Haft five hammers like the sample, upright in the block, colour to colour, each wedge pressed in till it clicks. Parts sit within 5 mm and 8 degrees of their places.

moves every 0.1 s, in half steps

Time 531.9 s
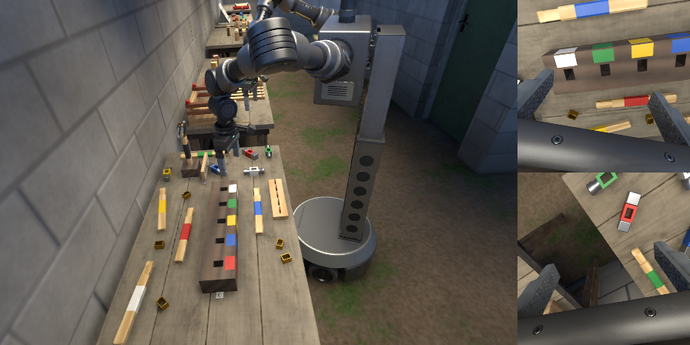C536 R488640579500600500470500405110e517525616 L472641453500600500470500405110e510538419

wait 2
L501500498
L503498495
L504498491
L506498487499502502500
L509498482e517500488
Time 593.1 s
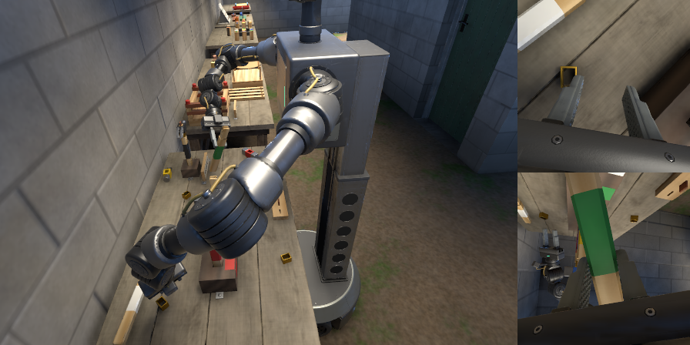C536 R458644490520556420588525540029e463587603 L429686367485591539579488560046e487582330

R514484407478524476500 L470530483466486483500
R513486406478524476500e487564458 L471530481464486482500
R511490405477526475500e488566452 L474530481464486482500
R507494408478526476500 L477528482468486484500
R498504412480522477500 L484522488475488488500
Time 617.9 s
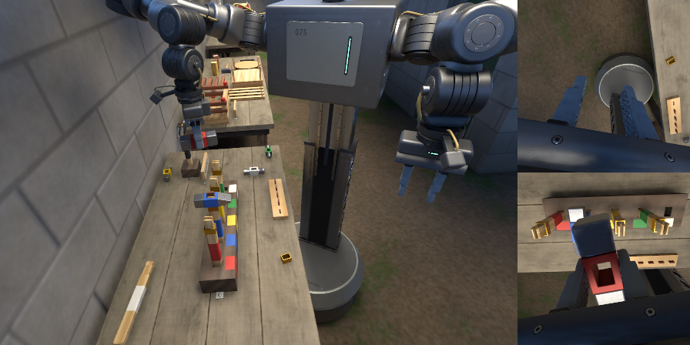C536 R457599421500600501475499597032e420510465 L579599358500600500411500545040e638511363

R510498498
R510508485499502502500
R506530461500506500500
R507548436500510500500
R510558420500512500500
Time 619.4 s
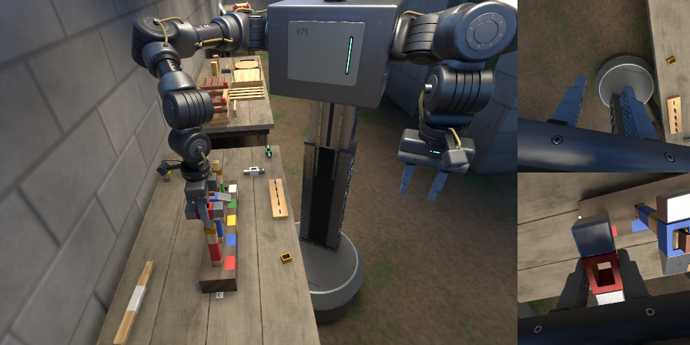C536 R462632384500600500495500600032e439535434 L580598358500600500411500545040e638511363

hold
hold
hold
hold
R501492503
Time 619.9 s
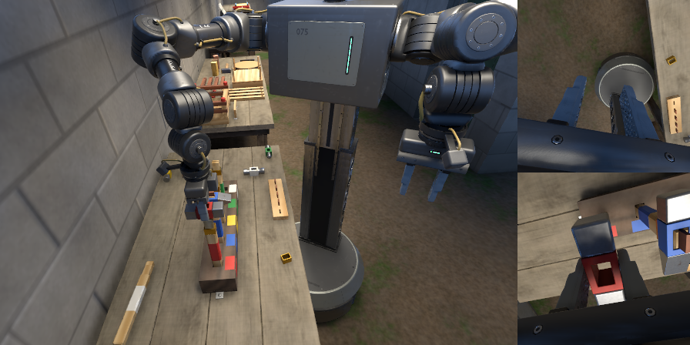C536 R462632384500600500495500600032e438535434 L580598358500600500411500545040e638511363

hold
R502492501
R502494501
hold
hold
R502500501
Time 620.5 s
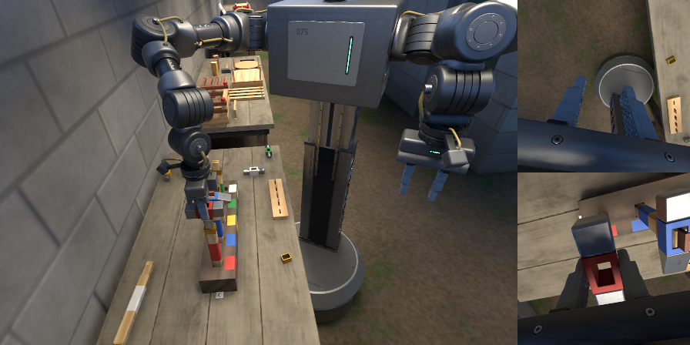C536 R462632384500600500495500600032e438534434 L580598358500600500411500545040e638511363

R504508502
R503516504
R501524503501500503500
R502532501
R502538501
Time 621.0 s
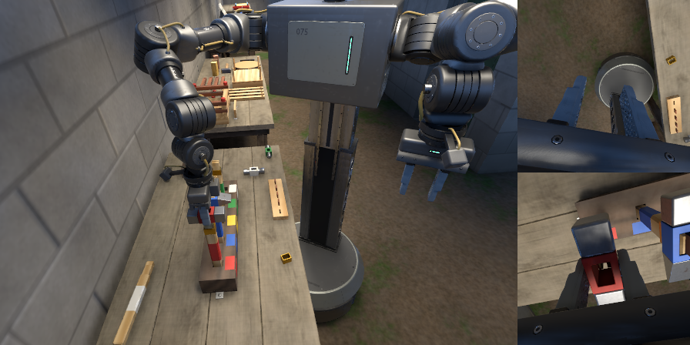C536 R462638384499600500495500600032e440539433 L580598358500600500411500545040e638511363

R502534501
R499524502
R499508502
R501504503500500500518
R501500503
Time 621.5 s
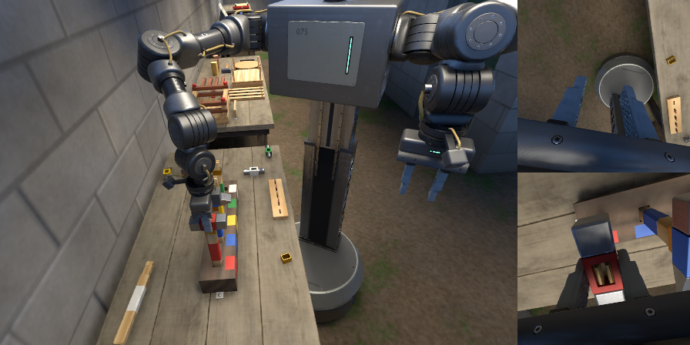C536 R462644384499600500495500600032e440543432 L580598358500600500411500545040e638511363

hold
R500498500
R500496500
R500486500
R499470502500500500506
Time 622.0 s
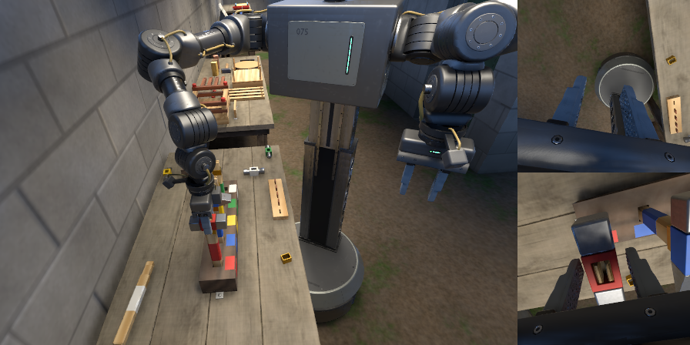C536 R462642385499600500495500600050e440542432 L580598358500600500411500545040e638511363

R496446509500502500500e490454511
R492426521499508502500e481442520
R478430545500516504500
R461448570501522507500
R447480590501526507500
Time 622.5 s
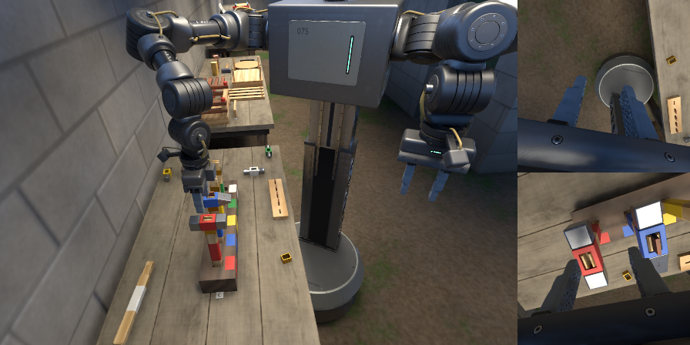C536 R458628393496600500505500600056e433531440 L580598358500600500411500545040e638511363

R439504597501528507500
R438522599501528507500e440508569
R439530597503526508500e449510564
R439536597503526508500
R442538596504528506500
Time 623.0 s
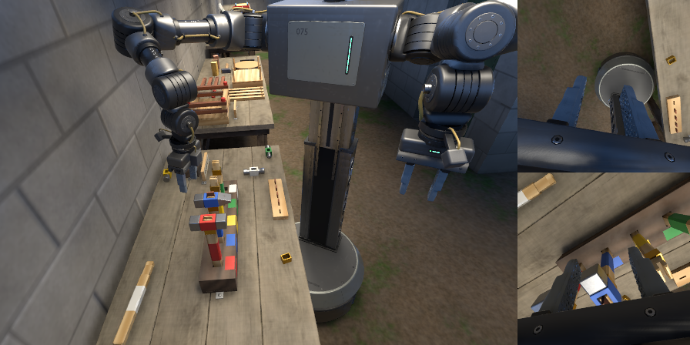C536 R444631416490600502527500596056e418533457 L580598358500600500411500545040e638511363

R441542598504528506500
R442544596505526509500
R442546596505528509500e469526563
R443546594504528506500e472526566
R444544593504526506500
